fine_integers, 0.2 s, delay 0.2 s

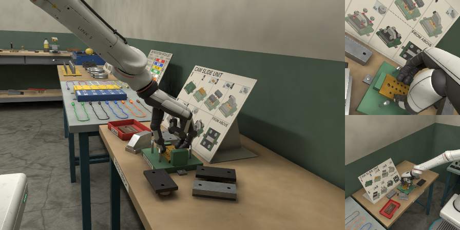R 601 175 50, 1 -1 -100, 100 -1 1, 35, tips 19 41 177, 33 95 177, 9 100 179, -14 60 79, -31 60 72. Base. Camera 316 -655 389, 32 91 -26, 95 -32 4
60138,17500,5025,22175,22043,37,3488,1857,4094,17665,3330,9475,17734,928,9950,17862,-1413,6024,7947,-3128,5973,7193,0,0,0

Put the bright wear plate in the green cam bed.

60061,17435,4687,22243,21948,31,2036,2462,7604,16361,3143,7938,17252,829,8162,17163,-1433,6056,7930,-3075,5970,7177,-3,-10,-4
